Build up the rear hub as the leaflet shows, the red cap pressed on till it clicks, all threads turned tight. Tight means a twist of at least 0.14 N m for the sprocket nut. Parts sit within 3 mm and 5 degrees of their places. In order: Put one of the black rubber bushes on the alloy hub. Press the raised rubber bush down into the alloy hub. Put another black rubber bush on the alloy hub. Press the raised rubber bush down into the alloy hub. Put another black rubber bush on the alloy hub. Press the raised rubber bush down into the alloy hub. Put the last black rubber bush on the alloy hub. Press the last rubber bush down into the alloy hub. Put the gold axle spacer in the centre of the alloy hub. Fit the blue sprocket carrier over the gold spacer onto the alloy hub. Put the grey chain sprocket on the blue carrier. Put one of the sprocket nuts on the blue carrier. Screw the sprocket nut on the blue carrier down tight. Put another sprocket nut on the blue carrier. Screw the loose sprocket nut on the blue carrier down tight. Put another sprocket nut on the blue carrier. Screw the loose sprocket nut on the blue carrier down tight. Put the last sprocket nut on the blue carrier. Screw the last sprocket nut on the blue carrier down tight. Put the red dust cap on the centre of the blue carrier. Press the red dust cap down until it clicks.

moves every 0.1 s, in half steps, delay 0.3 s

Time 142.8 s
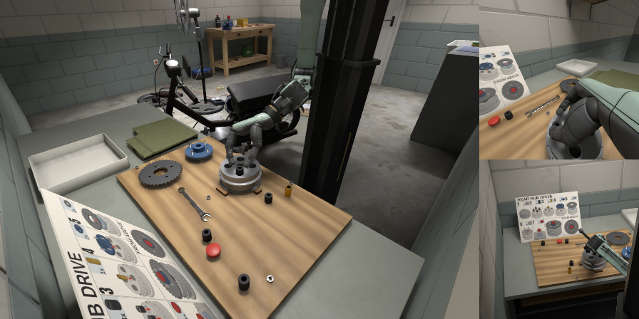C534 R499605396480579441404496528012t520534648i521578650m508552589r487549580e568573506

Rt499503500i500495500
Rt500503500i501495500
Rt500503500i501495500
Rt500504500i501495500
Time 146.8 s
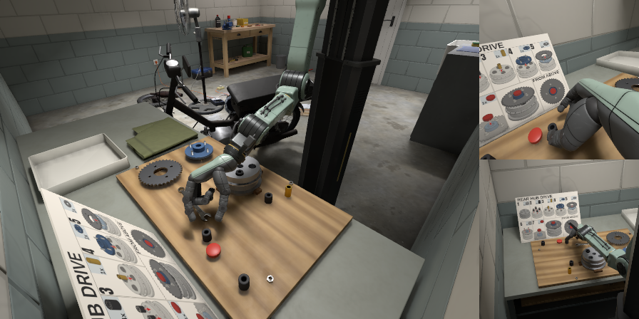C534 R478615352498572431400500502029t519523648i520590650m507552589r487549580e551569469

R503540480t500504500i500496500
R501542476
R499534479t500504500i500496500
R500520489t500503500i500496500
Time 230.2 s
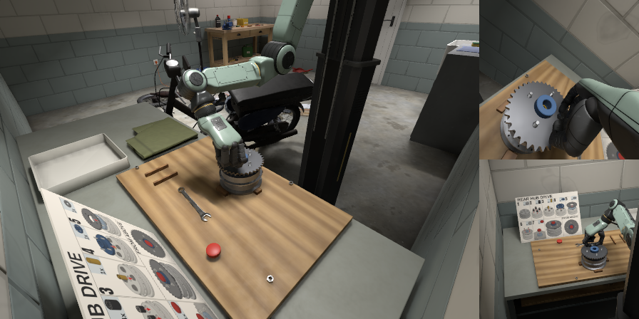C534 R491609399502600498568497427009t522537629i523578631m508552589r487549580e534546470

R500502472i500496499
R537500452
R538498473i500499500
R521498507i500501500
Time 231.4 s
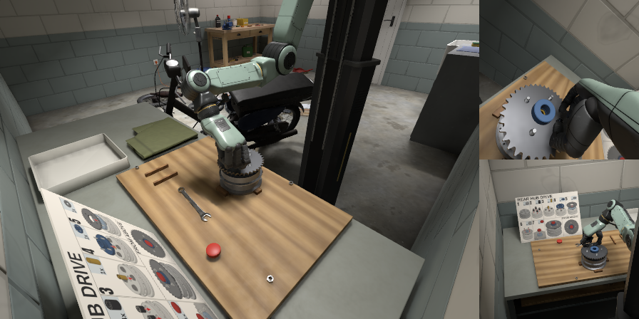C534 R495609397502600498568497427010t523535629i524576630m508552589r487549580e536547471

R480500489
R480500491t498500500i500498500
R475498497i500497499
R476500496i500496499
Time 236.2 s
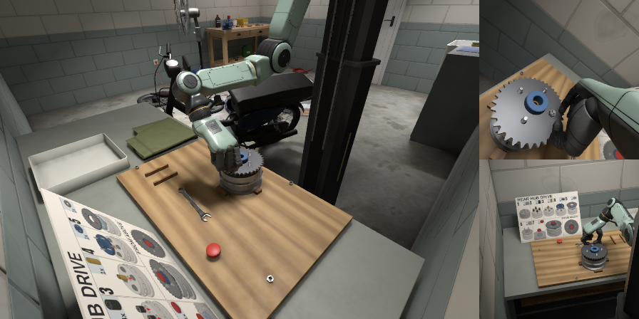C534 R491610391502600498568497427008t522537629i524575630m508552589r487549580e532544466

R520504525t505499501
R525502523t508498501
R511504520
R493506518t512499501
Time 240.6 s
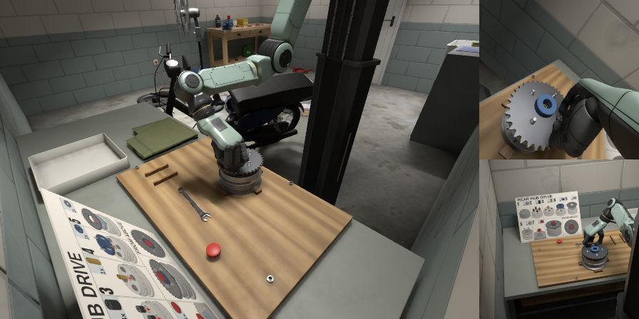C534 R492610398502600498579497439009t522536628i524576630m508552589r487549580e530543467

R500498500500466500500
R500500500501468501500
R501500501501470501500
R500498500500482500500
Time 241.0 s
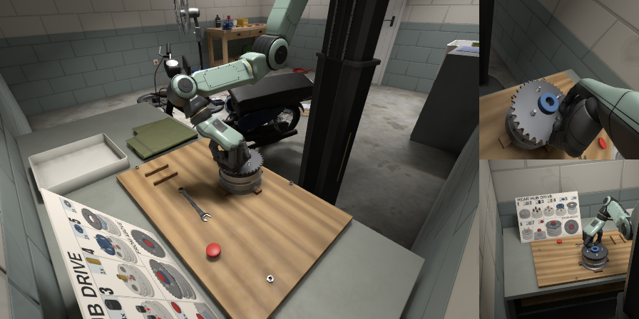C534 R492609398503600498593497464009t522536628i524576630m508552589r487549580e524538459

R500498500500494500500
hold
hold
hold
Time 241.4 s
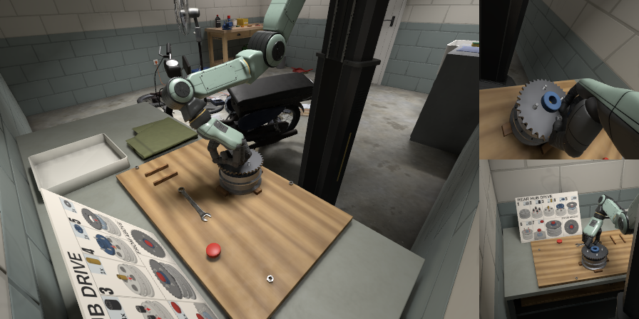C534 R492609397502600499598498481009t522536628i524576630m508552589r487549580e522536455

hold
R500500503t500503500i500497500
Rt500504500i500495500
R500500503
Rt500502500i501495500
Rt500501500i501495500
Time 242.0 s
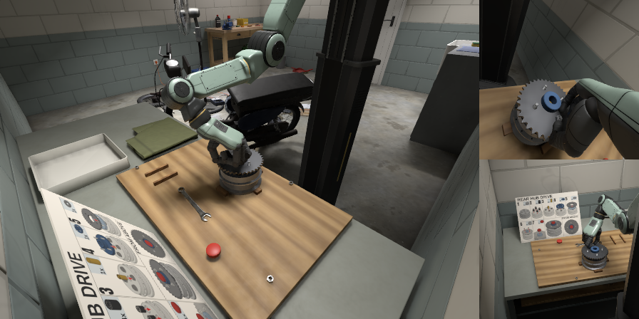C534 R492609398502600499598498481007t522538628i524575631m508552589r487549580e522536456

R500500503500502500500t500501500i501494500
R500500500500514500500t500497500i501494499
R500500500500528500500i501494499
R500500500499536499500t500504498i500496497
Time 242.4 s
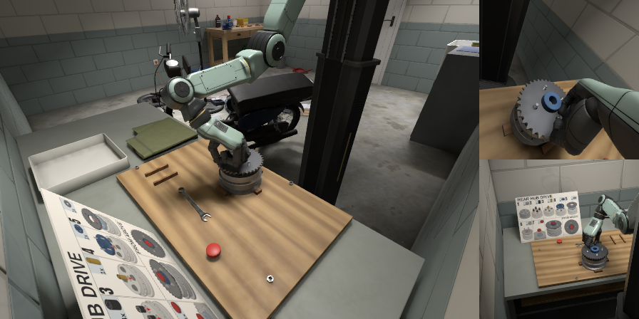C534 R492609398502600499598498481002t522540629i524571631m508552589r487549580e522536456

R497500500499536499500t501516493i502487491m500500497r500500497
R497500500500536500500t503524487i505480485m500500496r500500496
R497500500499536501500t503521490i504481487
R497500497499536501500t504521489i504480486m500500496r500500497
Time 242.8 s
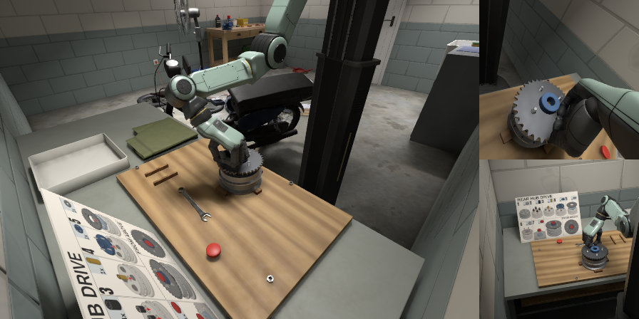C534 R492609398503600499592497460001t522540628i524567631m508552589r487549580e526540461

R497500497500536500500t505523487i505478484m500500496r500500497
R499502499500536500500t506525485i505476482m500500496r500500497
R499502499500536500500m500500496r500500497
R497502497499536501500m500500496r500501497
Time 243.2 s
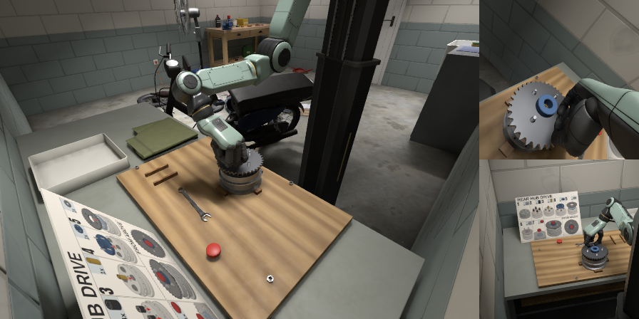C534 R492609398502600499578498437000t520541628i526568631m508552584r487549575e531544468

R497502497499536501500r500501497
R496502499500536500500m500501497r500501497
R494502497499534499500
R494502497499520501500i505476483m500501498r500501498
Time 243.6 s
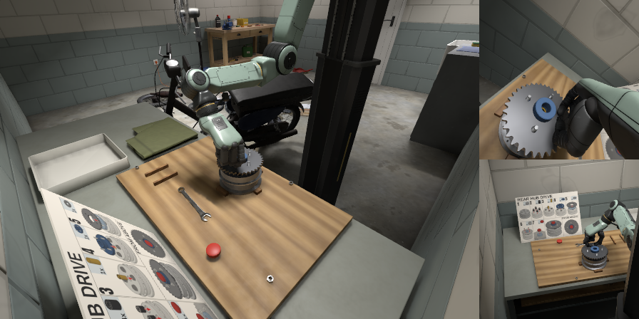C534 R492609398501600498558498419000t518541628i525568631m508552579r487549571e538548474

R494500497499508501500
R494502497500502500500t512525485m500501499r499502499
hold
Rt509520489i503481488r500501500
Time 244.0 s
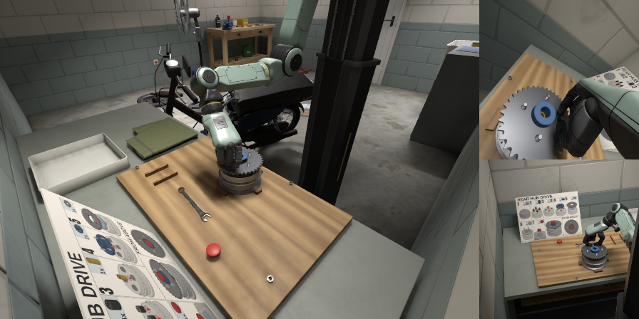C534 R492609398501600497542497409000t516541628i525568631m508553576r487550568e542549477

Rt503507497i501493496r501499500
Rt499500500i499500500m500499500
R497502497t499499500i499501500
Rt499498500
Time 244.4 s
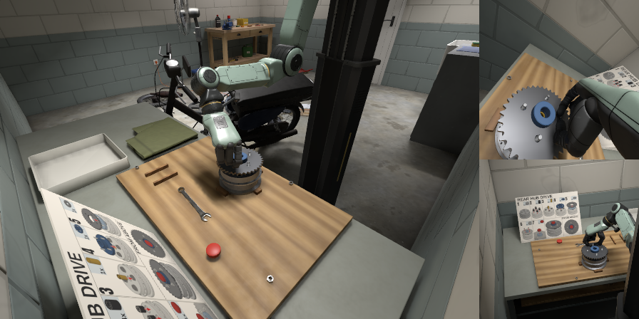C534 R492609398501600497542497409001t517541629i526568632m508554576r486552568e542549477

R496502499i500502500
Rt500496500i500504500
Rt502494500i500509499m500499504r500499504
Rt504496500i499510499m500498508r500499506
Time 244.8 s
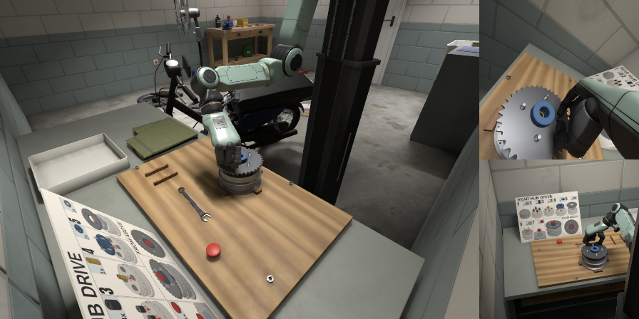C534 R492609398501600497541497409002t516540628i525569632m508553576r487551567e542549477

Rt505499500i499505499m500498509r499499508
Ri499500500m500500508r500499507
Rt502501500m500501506r500499506
Rt501501500
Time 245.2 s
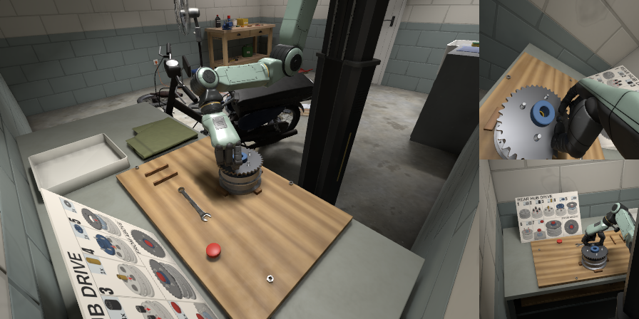C534 R492609398501600497541497409011t519535628i524579630m508551583r487550573e542549477

Rm500501502
Rr500500501
Rm500500501
hold
hold
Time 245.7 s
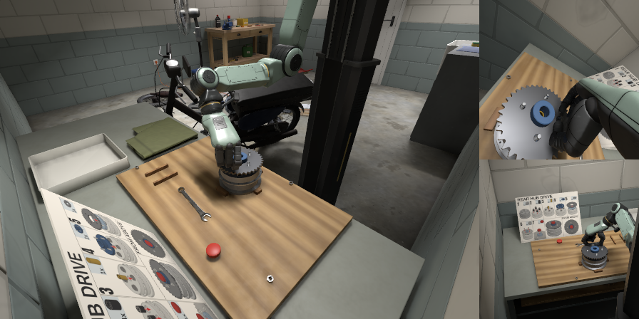C534 R492610398501600497542497409009t522536628i524577631m508552589r487549580e542549477

R501500501
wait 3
R503474500t501499500i500501500
R513448501500498500500
R544450501500494500500t500499500
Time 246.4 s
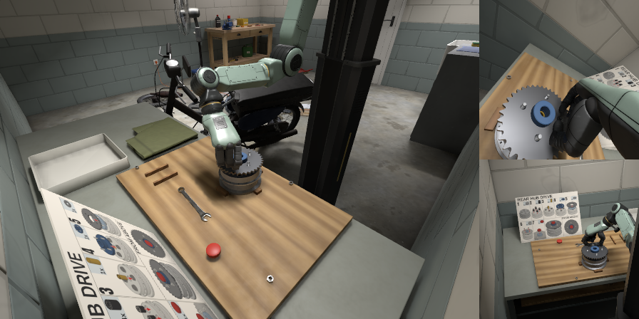C534 R492610398501600497542497409009t522536628i524577631m508552589r487549580e542549477

R576468503503492500500
R596492506503492500500
R600512504500492500500
R598528504500492500500
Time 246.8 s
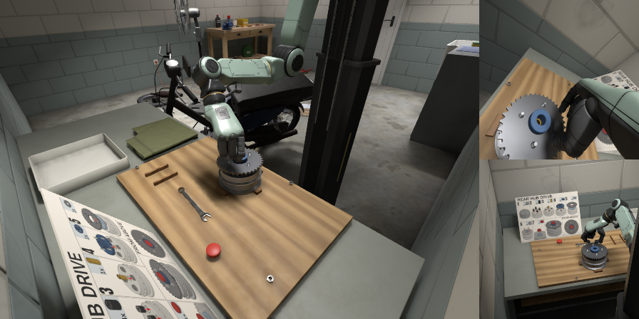C534 R498601398501600497544497410010t522536628i524578631m508552590r487549580e548551480

R593538506501492499500
R589548504501492499500
R582556503500492500500
R571568503500492500500
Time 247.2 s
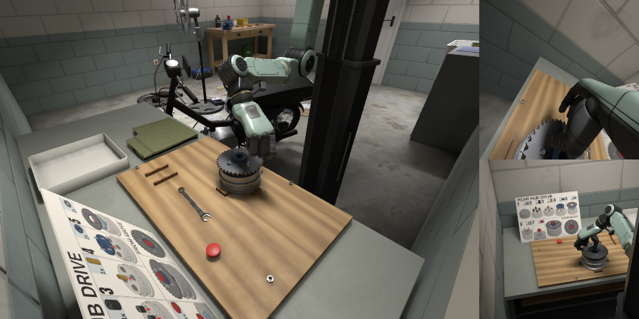C534 R520604399500600499549499413011t522536628i524578631m508552590r487549580e559553488

R557574503499492499500
R534566503499494499500
R516552501500496500500
R506528500500496500500
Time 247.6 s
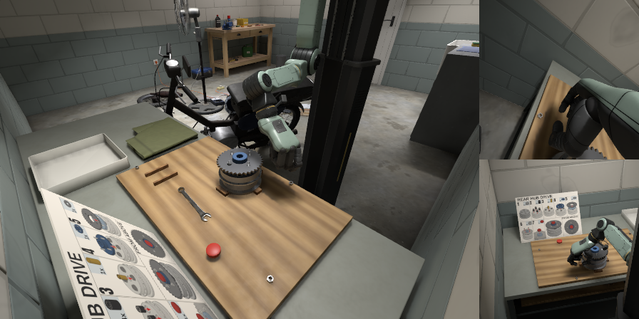C534 R537617400499600500554500416011t522536628i524578631m508552590r487549580e564553494

hold
hold
R499500501
R500504500
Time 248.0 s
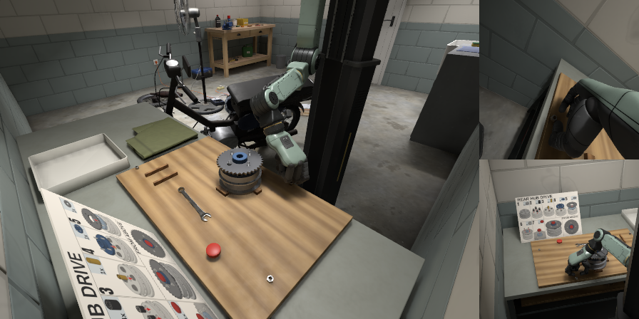C534 R540626400499600500557500418011t522536628i524578631m508552590r487549580e564553493

R504518496
R510530493
R507530493
R503524497
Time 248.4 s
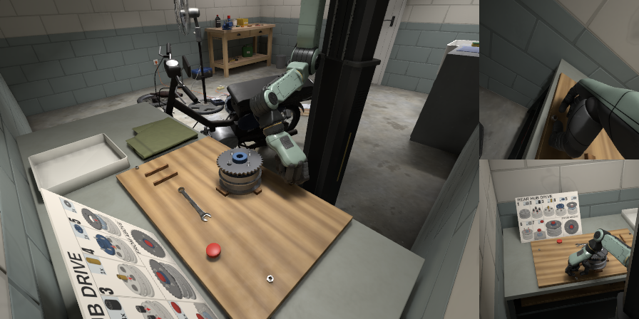C534 R540627400500600500557500418011t522536628i524578631m508552590r487549580e564553493

R500512500
R500508503
hold
Rt500499501i499501502
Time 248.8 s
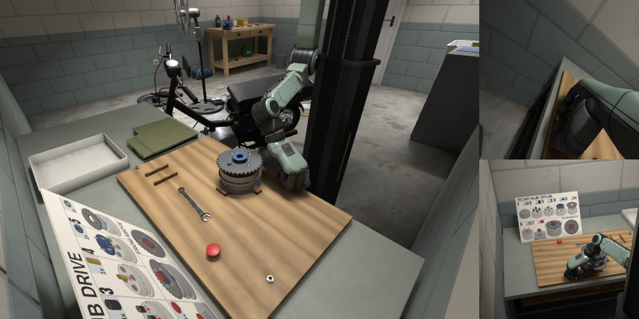C534 R542632399500600500557500418010t522535628i524577629m508552590r487549580e563553492

Rt500501501i499500502
Rt500504501i500497502
hold
Rt500504500i500496501
Ri500496501
Ri500496501
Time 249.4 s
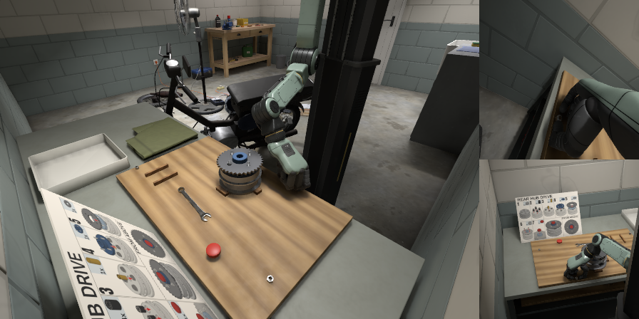C534 R542632398500600499557500418008t522537629i524576630m508552590r487549580e563553492

Rt500501500i500496501
Rt500502500i500496501
Rt500503500
Rt500499500i500501501
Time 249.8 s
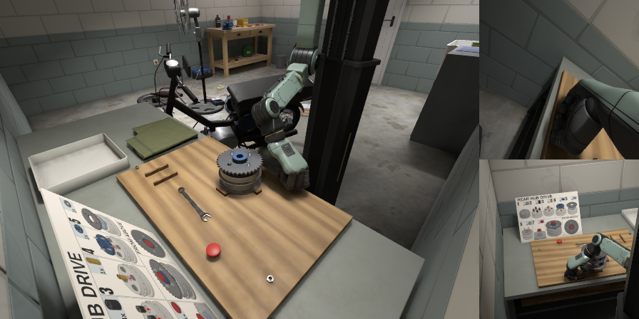C534 R542632398500600499557500418003t522540628i524571630m508552590r487549580e563553492

Rt501503498i501498499m500500498r500500499
Rt501506497i501494497m500499496r500500496
Rt501509496i501492496
R500500503i501492497m500500496r500500496
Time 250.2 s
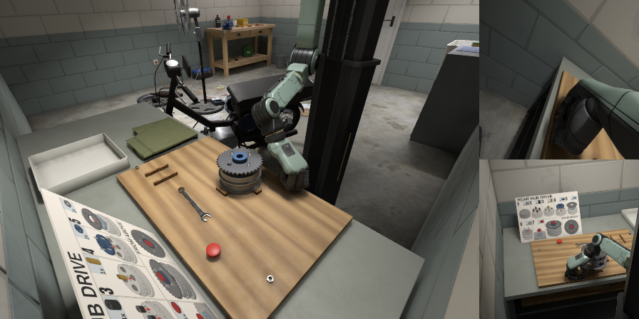C534 R542632398500600499557500418001t522541628i524570630m508552590r487549580e563553492

R499492504m500500496r500500497
R500484503t501509497i501491497m500500496r500500497
R500478500m500500496r500500497
R497464500499494499500i502491496m500500496r500501497
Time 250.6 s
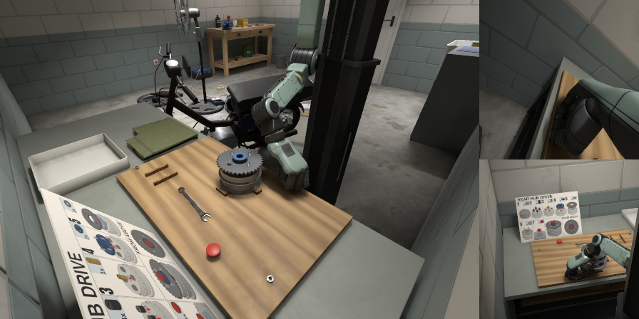C534 R542632399500600500557500418000t522542628i524569629m508552585r487549575e563553492

R493448501499486499500t501510495i502490495m500500496r500501497
R482432507499480499500
R469424511500476497500m500501498r500501497
R452426514500474497500
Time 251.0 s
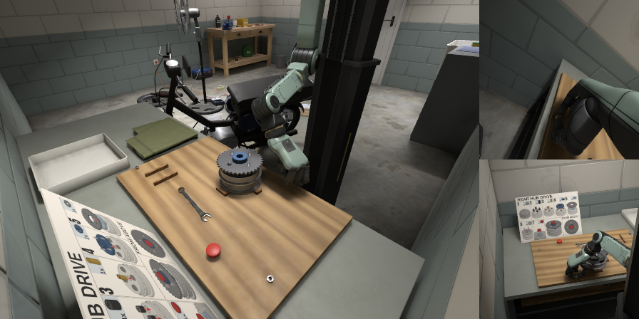C534 R541626399500600499560499420000t522542628i525569630m508552579r487549571e563553492

R438434520500474497500
R426448525500474494500m500502499r499501499
R418462528501474496500
R414478527500474497500
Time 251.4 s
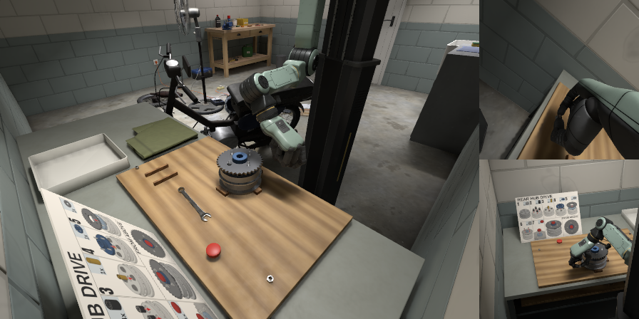C534 R533610402502600497573497432000t522542628i525569630m508553577r487550568e558553487

R417494527500476497500
R432510523503480497500
R455520517501484499500
R477516508
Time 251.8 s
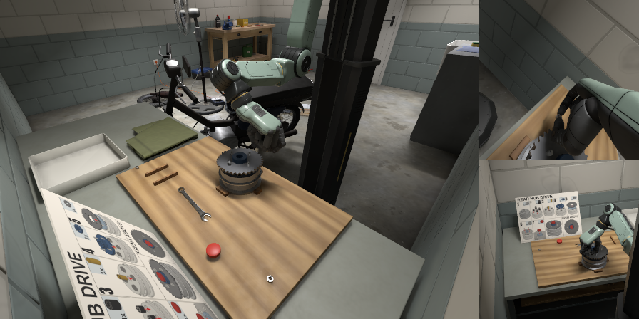C534 R516603408505600496585494447000t522542628i525569630m508554576r486551567e546550478

R494506503501496501500
hold
hold
R499506499501500499500
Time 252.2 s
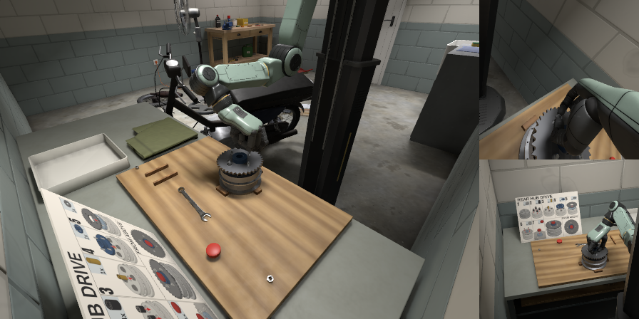C534 R508606411507600497589493456000t522542628i525569630m508554576r486551567e541549475

R500512500
R500514500501500499500
R500514500501504499500
R500510500500514500500
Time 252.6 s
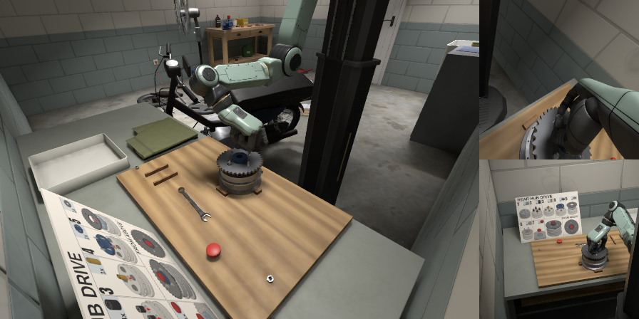C534 R508607411507600498590493456000t522542628i525569630m508555576r486551567e540548474

R501504501500526500500
R499502501500532500500
R499502501500532500500
R500502503500532500500
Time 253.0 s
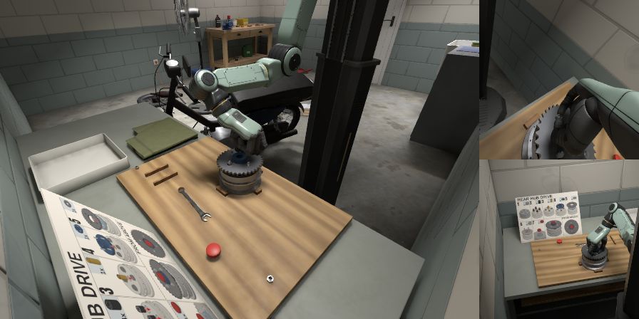C534 R508609411508600498586493450000t522542628i525569630m508555576r486551567e542549476

R500502503500532500500
R500502503500532500500
R500502503500530500500t503510496
R501502501500520500500
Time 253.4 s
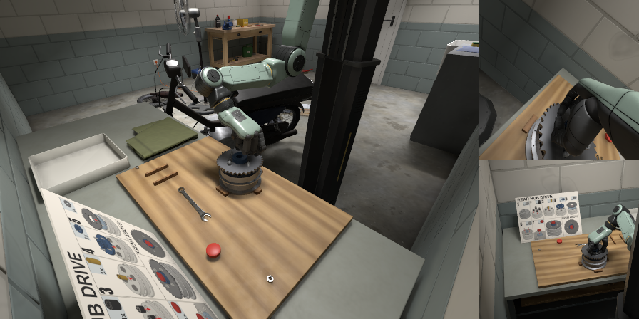C534 R507609411507600497572492431000t521542628i525569630m508555576r486551567e548551481

hold
hold
Rt501507497i501492496
Rt500503499i500497499
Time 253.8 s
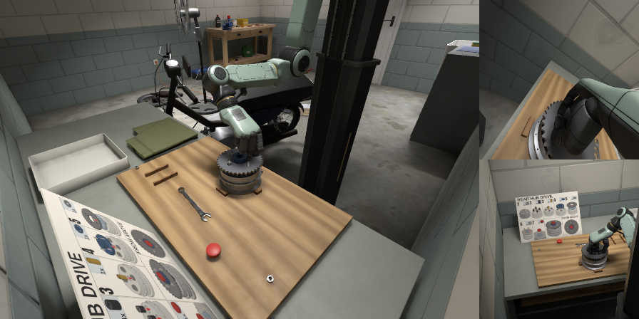C534 R507609411506600496558493419000t522542628i525569630m508555576r486551567e551552484

Rt500499500i500501500
hold
Rt500499500i500501500
Rt500499500i500501500
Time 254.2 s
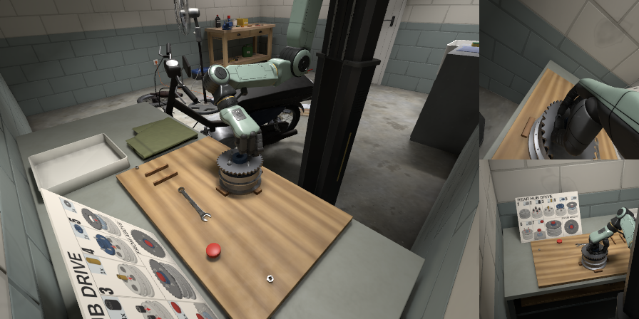C534 R507609411506600496558493419001t522542628i524569631m508555576r486551567e551552485

Rt500496500i500503500
Rt500494501i499507500m500499504r500499503
Rt501495500i499506500m500498508r501498507
Rt501499500m500498509r501497508
Rm500499508r501498508
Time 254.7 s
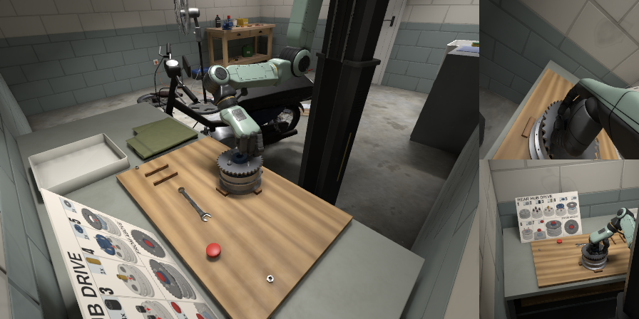C534 R507609411507600496558493419006t521539628i524572631m508554576r486551567e552552485

R500500500500492506500m500500506
R500498500501486510500i500499500r500500504
R500498500503490506500
hold
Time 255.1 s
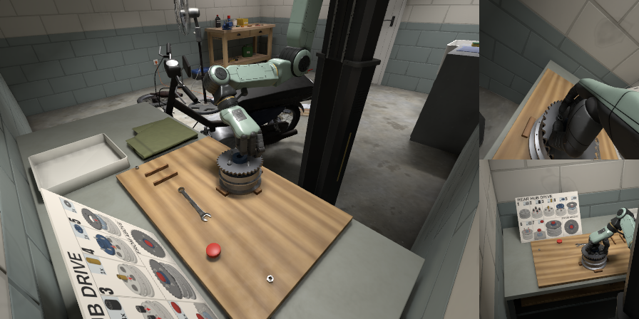C534 R507609411506600496559493420009t522536629i523577631m508552587r487548577e552552485

hold
R501502490
R503504480
R511502492
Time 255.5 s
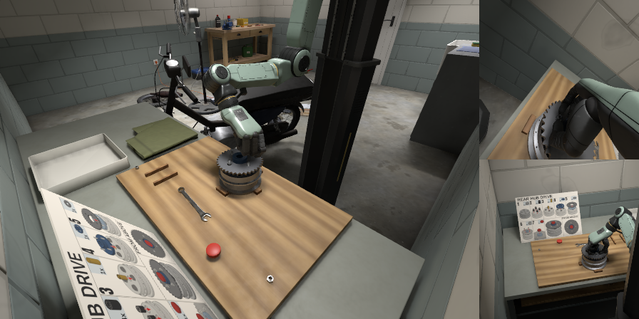C534 R507609411503600497564496423009t522536629i523576631m508552589r487548580e551552484

R521500507
R534502509
R537502506t501503499
R500500525
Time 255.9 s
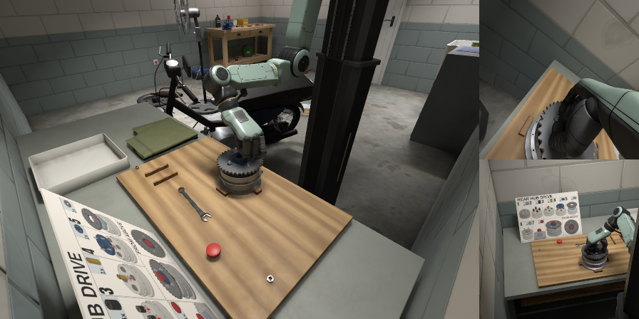C534 R508609409503600497564496423011t521535629i523576631m508552589r487548580e552552484

R462500547t500503499
R460500528500500500500t500501500
R477500494t500499500
R489500480
